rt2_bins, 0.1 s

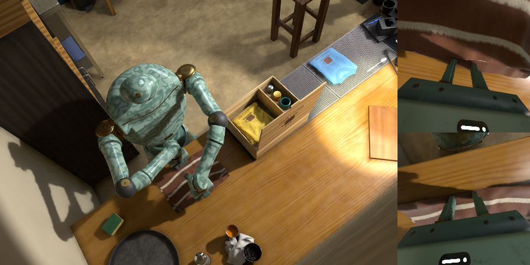R 351 -44 14, 2 0 -100, 0 100 0, 40. L 557 -42 14, 1 0 -100, 0 100 0, 34. Base. Camera 1050 -141 1650, -43 15 -89, 59 79 -15

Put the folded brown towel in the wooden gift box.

0 128 128 128 128 128 128 163 128 128 128 128 128 128 175 128 128 128
